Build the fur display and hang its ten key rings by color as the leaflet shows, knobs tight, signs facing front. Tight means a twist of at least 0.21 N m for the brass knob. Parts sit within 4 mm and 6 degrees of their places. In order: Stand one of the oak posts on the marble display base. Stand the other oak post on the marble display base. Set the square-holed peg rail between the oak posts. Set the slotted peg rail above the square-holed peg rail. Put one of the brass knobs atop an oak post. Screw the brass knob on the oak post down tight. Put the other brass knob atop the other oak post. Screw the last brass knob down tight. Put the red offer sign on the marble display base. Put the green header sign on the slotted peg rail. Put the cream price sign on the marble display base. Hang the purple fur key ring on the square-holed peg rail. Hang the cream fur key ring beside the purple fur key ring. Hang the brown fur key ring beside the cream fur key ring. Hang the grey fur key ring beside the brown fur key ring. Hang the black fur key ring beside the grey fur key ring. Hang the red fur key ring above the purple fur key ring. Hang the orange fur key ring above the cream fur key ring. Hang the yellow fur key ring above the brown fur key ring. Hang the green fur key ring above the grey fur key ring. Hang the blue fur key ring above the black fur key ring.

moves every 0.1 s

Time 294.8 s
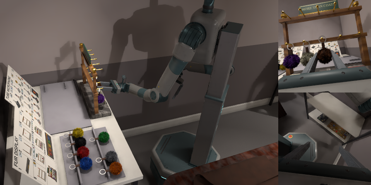C533 R566773668454580462423486563128e680714679 L430732626410474464463500593055e542721588

L485506493
L491507496
hold
L498503499
L500501499
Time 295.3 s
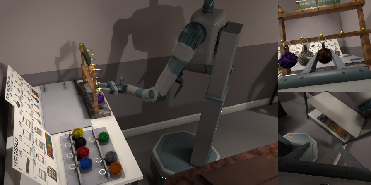C533 R566773668454580462423486563128e680714679 L426734625410475464463499593055e539720589

hold
hold
hold
L500500499500500500513
hold
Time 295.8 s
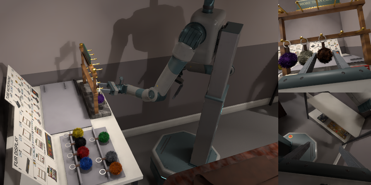C533 R566773668454580462423486563128e680714679 L426735624410475464463500593068e539720589

hold
hold
L502499500
L508501502
L516504505
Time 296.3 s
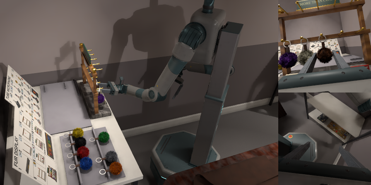C533 R566773668454580462423486563128e680714679 L427735625410475464463500593068e539720589

L530507510501500499500
L541509514501500498500
L546505512501500496500
L544498506501500495500
L536487492502499493500
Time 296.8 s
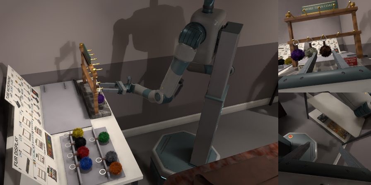C533 R566773668454580462423486563128e680714679 L442737629409480464463500593068e550724588

L529479479502499492500
L525479462503498489500
L526484448503498487500e535505450
L529494435503497485500
L531503428503497483500
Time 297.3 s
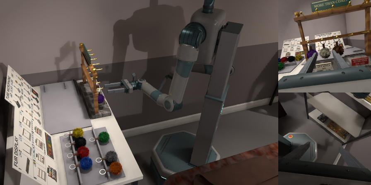C533 R566773668454580462423486563128e680714679 L452731615408495462462502592068e564726573

L533511424504496481500
L533515422504496480500e539491442
L531515421505495479500e534488442
L528514419506495478500e528484441
L524511419507495478500e522480440
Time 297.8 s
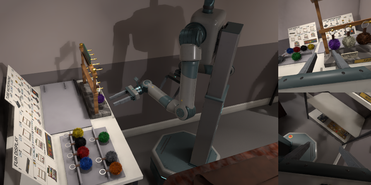C533 R566773668454580462423486563128e680714679 L464737584412523458458507591068e579723549

L520509418508496477500e515475437
L516506419509497477500e508470435
L513503420510497477500e502465432
L510500423510498478500e497460431
L507498425511499478500e493454431
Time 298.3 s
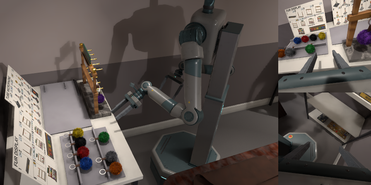C533 R566773668454580462423486563128e680714679 L471740552426554459457509590068e583711523

L505496427511500478500e491448432
L504494428512500479500e491442434
L503492429512501479500
L502491429512501480500
L500490428512502480500
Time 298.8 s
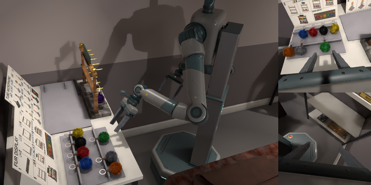C533 R566773667454580462423486563128e680714679 L473738520447580472461506592068e581688497

L500491427512501481500
L499492425512502481500
L499494424511501482500
L498499427509501484500
L498505433508501487500
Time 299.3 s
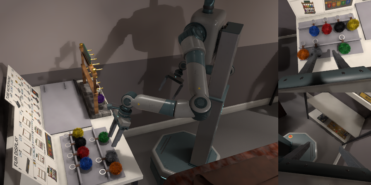C533 R566773667454580462423486563128e680714679 L472737490468594487464501593068e578668483

L499511450505501490500
L500515467503500493500
L501512483501500496500
hold
hold
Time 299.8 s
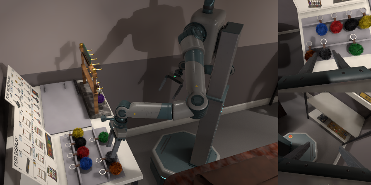C533 R566773668454580462423486563128e680714680 L472741479475597491465500594068e573664482

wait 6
L500498502
hold
hold
hold
L501508502
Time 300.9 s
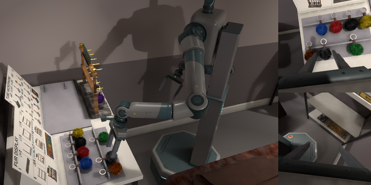C533 R566773667454580462423486563128e680714679 L472741479475596491465500594068e573664481

L501517503500501500500
L502529503
L501534503500501500500e495511505
L501533502
L501526502
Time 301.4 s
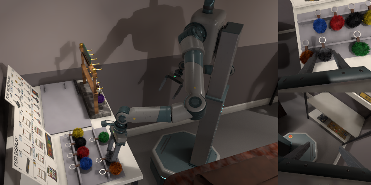C533 R566773667454580462423486563128e680714679 L473752479476597491466500594068e571667483

L501516501
L501507501
hold
hold
L501499501500500500460
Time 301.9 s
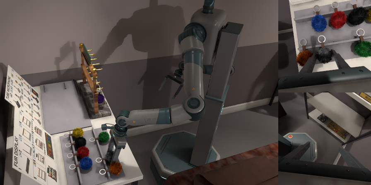C533 R566773667454580462423486563128e680714679 L472756480476597491466500594068e571669484

L501499501500500500460
L501499501500500500460
L500499501500500500490
L500499501500500500490
L500499501500500500490
L501498500
L501491500
L501482500
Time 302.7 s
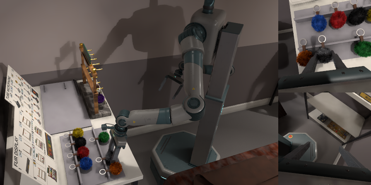C533 R566773667454580462423486563128e680714679 L473756480476597491466500594055e571669484

L500472501
L500465502
L501462508499500501500
L502462517498501503500
L504469536496501506500
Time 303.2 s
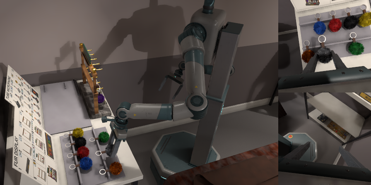C533 R566773667454580462423486563128e680714680 L473745481475596491466500594055e573665482

L507478555495502508500
L508488571493503510500
L509495581491505511500
L509501585490507511500e499527515
L507504587489508512500e492532518
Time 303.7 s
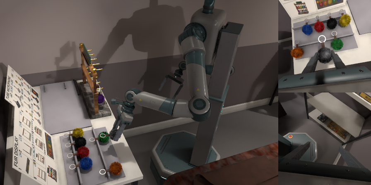C533 R566773668454580462423486563128e680714679 L475738504464592483469506595055e578671485

L505505587489509512500e486538524
L502505588489509513500e483546531
L499503589490509515500e482552539
L495501590491509516500
L492499590492509518500
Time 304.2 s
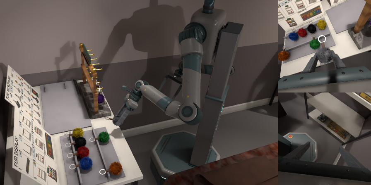C533 R566773668454580462423486563128e680714679 L476741541445579473479518596055e571689498

L490498590492509520500
L487496590494508522500
L485495590495506524500e499552570
L482493590497504526500e500546573
L481492589498503528500e500541575
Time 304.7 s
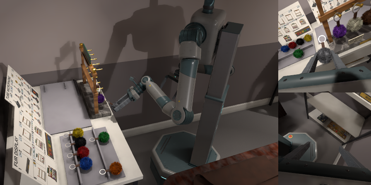C533 R566773668454580462423486563128e680714679 L470741572425560473482521596055e569712524

L480491589499501529500e499536577
L479490588499500530500e496531579
L478489588500499531500e490526582
L476489587500498531500e482519584
L474489586501497530500e474513586
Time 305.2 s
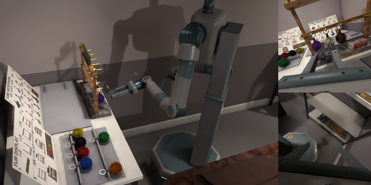C533 R566773668454580462423486563128e680714679 L461738606408525471474515595055e566724557

L471489583501497529500e466505588
L467489579500497526500e459497588
L463490573500497524500
L458490563499498520500
L452492551499498517500
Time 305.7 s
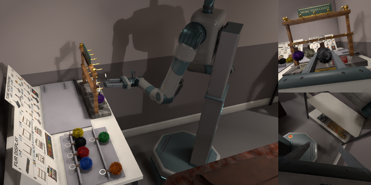C533 R566773668454580462423486563128e680714679 L446734640407486465465502593055e549723592

L454493534498499512500
L460495517498500508500
L473497505
hold
hold
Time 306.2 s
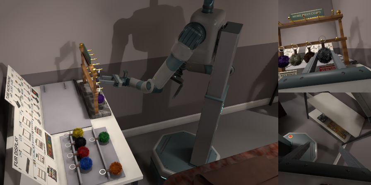C533 R566773668454580462423486563128e680714679 L432732649410474465464500593055e536716607

hold
hold
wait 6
L501499498
hold
L501500498
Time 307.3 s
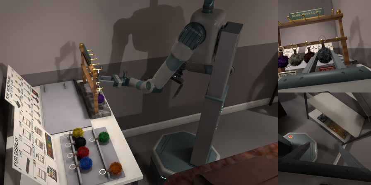C533 R566773668454580462423486563128e680714679 L432732648410475465464500593055e535716607

hold
hold
L500499499
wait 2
L496498497
L489498494
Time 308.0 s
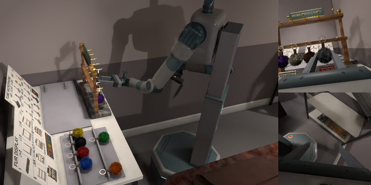C533 R566773668454580462423486563128e680714679 L431732648410475465464500593055e535716607

L481498489500499500500
L474498486
L474499486
L476501488
L483505491
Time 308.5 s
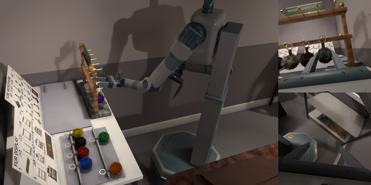C533 R566773668454580462423486563128e680714679 L422732643410474464463500593055e530713606

L489506494
L494505497
hold
L500501499
hold
hold
